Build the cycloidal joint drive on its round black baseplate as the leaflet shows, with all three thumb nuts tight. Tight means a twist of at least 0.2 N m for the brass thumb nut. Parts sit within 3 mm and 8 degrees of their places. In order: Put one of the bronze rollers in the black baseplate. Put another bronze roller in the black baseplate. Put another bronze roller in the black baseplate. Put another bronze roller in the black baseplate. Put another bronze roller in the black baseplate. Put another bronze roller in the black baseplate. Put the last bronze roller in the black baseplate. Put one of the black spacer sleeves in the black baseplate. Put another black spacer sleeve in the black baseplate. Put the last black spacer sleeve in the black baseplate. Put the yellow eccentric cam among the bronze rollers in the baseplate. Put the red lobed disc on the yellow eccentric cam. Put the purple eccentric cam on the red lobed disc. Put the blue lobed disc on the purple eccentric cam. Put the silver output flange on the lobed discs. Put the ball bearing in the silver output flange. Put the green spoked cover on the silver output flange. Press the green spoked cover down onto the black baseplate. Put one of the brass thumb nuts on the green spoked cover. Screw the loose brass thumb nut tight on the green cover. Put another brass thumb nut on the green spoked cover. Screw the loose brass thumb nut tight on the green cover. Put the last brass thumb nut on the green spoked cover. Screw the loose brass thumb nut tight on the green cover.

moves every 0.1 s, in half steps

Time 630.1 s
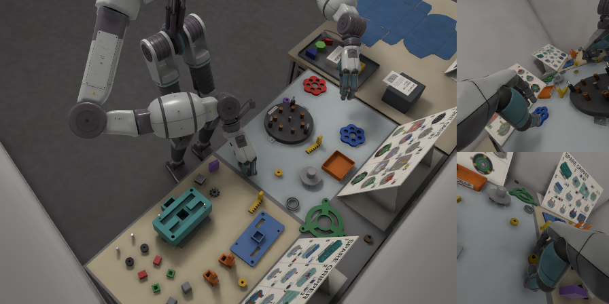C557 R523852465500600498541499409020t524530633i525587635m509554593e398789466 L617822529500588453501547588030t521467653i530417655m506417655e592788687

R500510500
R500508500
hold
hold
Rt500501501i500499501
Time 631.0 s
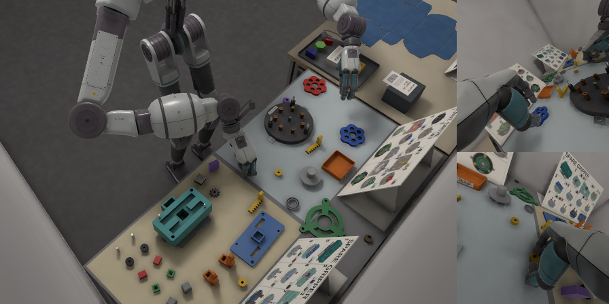C557 R523853465500600498541498409012t524535633i526581635m509554593e398790466 L617822529500588453501547588030t521467653i530417655m506417655e592788687

Rt500497500i500499500
Rt500501499i500496499m500500498
Rt501505497i501493497m500499496
R499502502t501508497i501492497
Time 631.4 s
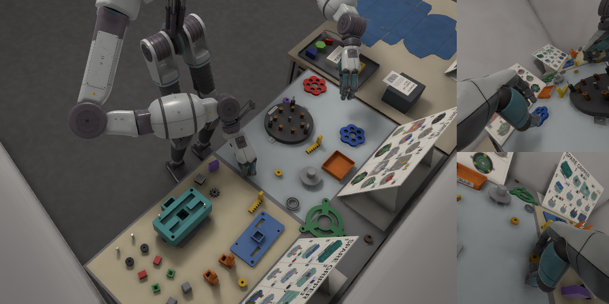C557 R523853465500600498541498409010t524535632i526578634m509554590e398790466 L617822529500588453501547588030t521467653i530417655m506417655e592788687

R500492500t501509497i502491497m500500496
R500480500m500500496
R500464500t501509498i502490497m500500496e500484487
R500452500t501509497m500500496e500478484
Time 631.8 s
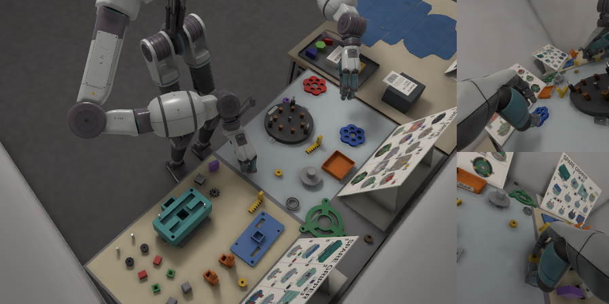C557 R523848465500600498541498409009t525536633i527577635m509554585e398788465 L617822529500588453501547588030t521467653i530417655m506417655e592788687

R505436504500486500500e495470481
R514426514500470500500m500500496e492462478
R530430533502458501500e504464477
R546436551502452501500m500501497e522474480
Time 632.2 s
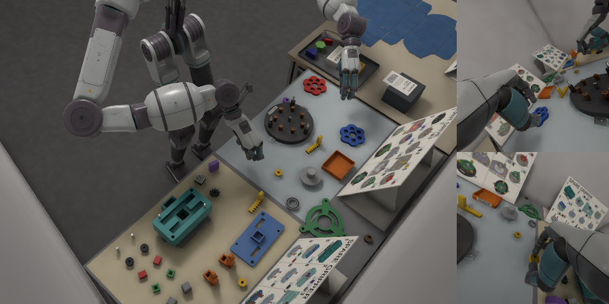C557 R527833469500600498561498421009t525536633i527577635m509554581e398782461 L617821529500588452501548588030t521467653i530417655m506417655e592788687

R561454567500448500500e538488482
R569472573501448498500e548498486
R572486579503448500500m500501499e557504488
R572494579503446500500e562506492
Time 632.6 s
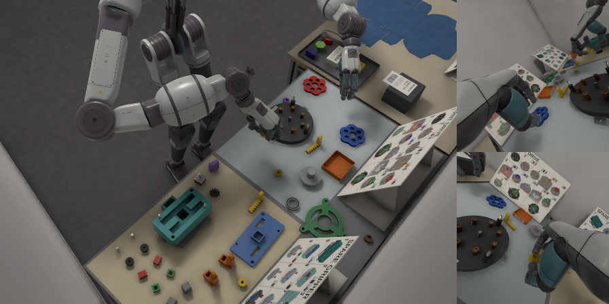C557 R541828485501600498586499448010t525536633i527577635m509555579e408780458 L617822529500588453501547588030t521467653i530417655m506417655e592788687

R572498579501446498500e566506493
R572500579501448498500e570504494
R574502580501448498500e576502496
R573506577503446500500
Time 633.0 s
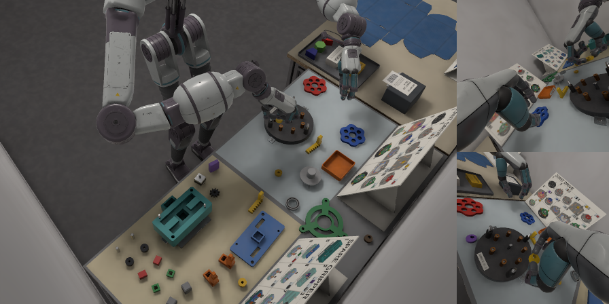C557 R557828501501600498599498484010t525536633i527577635m509556579e423781456 L617822529500588453501547588030t521467653i530417655m506417655e592788687

R566516571503450500500
R556530560501456498500
R538542542501466498500
R519550521503476500500
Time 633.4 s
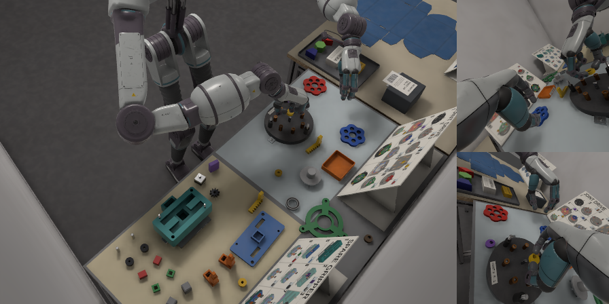C557 R567834512501600499599499513010t525536633i527577635m509556579e436782457 L617822529500588453501547588030t521467653i530417655m506417655e592788687

R506546508504488498500
R502536501
R499520502
R500508500500500500500
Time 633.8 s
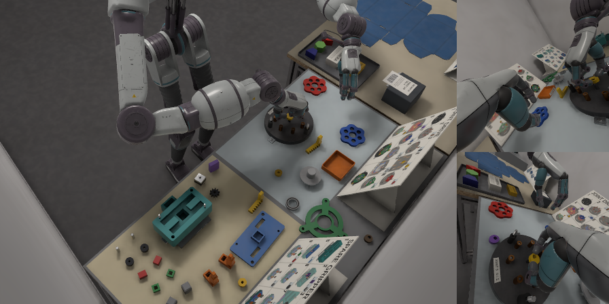C557 R567840512502600500599498516010t525536633i527577635m509556579e436785459 L617822529500588453501547588030t521467653i530417655m506417655e592788687

hold
hold
hold
R500504497
R501508498e501496498
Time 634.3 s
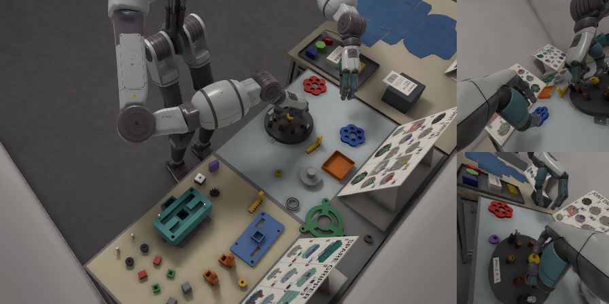C557 R567841512502600500599498516010t525536633i527577635m509556579e436785459 L617822529500588453501547588030t521467653i530417655m506417655e592788687

R500510500
R500508500
R500510500
hold
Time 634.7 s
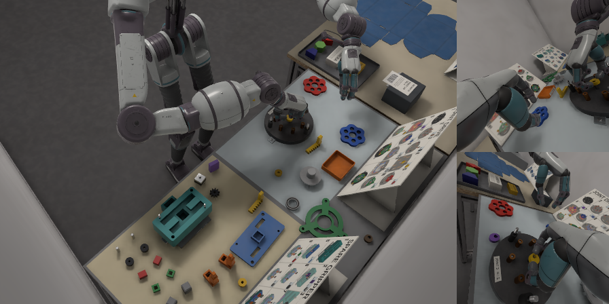C557 R567843512502600500599498516010t525536633i527577635m509556579e436785459 L617822529500588453501547588030t521467653i530417655m506417655e592788687

R501502498
hold
hold
R500508500
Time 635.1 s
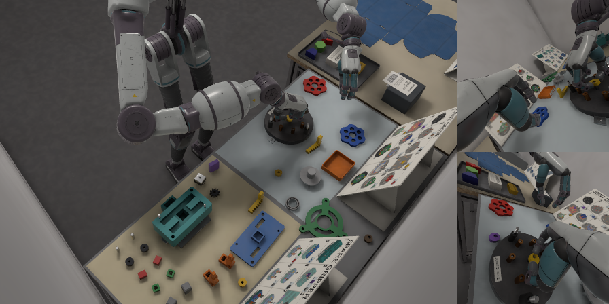C557 R567843512502600500599498516010t525536633i527577635m509556579e436785459 L617822529500588453501547588030t521467653i530417655m506417655e592788687

R500516500
R501522498
R501520498
R500516500
